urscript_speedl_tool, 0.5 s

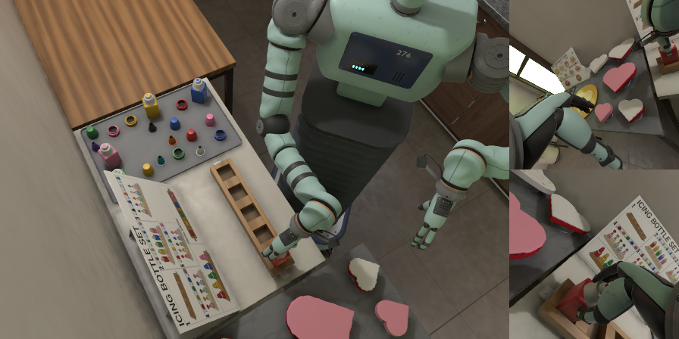R 136 1043 264, -1 100 0, -88 -1 -48, 39, tips 12 14 104, 18 64 105, 3 65 105. L 461 892 297, 0 100 0, 31 0 95, 81, tips 13 10 103, 18 -89 104, 3 -90 105. Base. Camera 1137, 6 90 44, 100 -7 0

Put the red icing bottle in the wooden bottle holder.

speedl(in_tool([0.000, 0.000, 0.035, 0.00, 0.00, 0.00]), a=5) # right
rq_move(180) # right
set_thumb([0.000, 0.000, 0.000]) # right
set_index([0.000, 0.000, 0.000]) # right
set_middle([0.000, 0.000, 0.000]) # right
speedl(in_tool([0.000, 0.000, 0.000, 0.00, 0.00, 0.00]), a=5) # left
rq_move(0) # left
set_thumb([0.000, 0.000, 0.000]) # left
set_index([0.000, 0.000, 0.000]) # left
set_middle([0.000, 0.000, 0.000]) # left
set_base([0.000, 0.000, 0.000])
